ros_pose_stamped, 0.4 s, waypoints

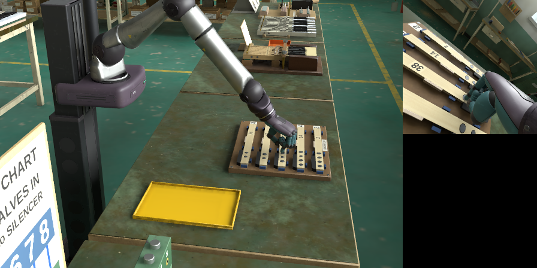R 689 -105 864, 0 0 -100, 100 1 0, 0, tips 21 44 80, 17 46 124, 6 43 75, -10 40 66, -22 39 59. Base. Camera 697 -1621 1621, -17 89 -42, 98 18 0
pose: {position: {x: 0.6888, y: -0.1050, z: 0.8638}, orientation: {x: -0.705, y: -0.709, z: -0.002, w: 0.001}}
gripper: {position: 0.0000}
thumb: {thumb_x: 0.0206, thumb_y: 0.0438, thumb_z: 0.0803}
index: {index_x: 0.0175, index_y: 0.0460, index_z: 0.1239}
middle: {middle_x: 0.0059, middle_y: 0.0432, middle_z: 0.0745}
ring: {ring_x: -0.0101, ring_y: 0.0400, ring_z: 0.0660}
little: {little_x: -0.0220, little_y: 0.0386, little_z: 0.0595}
base: {forward: 0.0000, left: 0.0000, turn_left: 0.000}

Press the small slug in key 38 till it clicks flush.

pose: {position: {x: 0.6863, y: -0.1317, z: 0.8522}, orientation: {x: -0.705, y: -0.709, z: -0.001, w: 0.000}}
thumb: {thumb_x: 0.0214, thumb_y: 0.0445, thumb_z: 0.0804}
index: {index_x: 0.0175, index_y: 0.0483, index_z: 0.1249}
middle: {middle_x: 0.0059, middle_y: 0.0432, middle_z: 0.0744}
ring: {ring_x: -0.0101, ring_y: 0.0400, ring_z: 0.0659}
little: {little_x: -0.0220, little_y: 0.0386, little_z: 0.0594}
base: {forward: -0.0001, left: 0.0000, turn_left: 0.000}
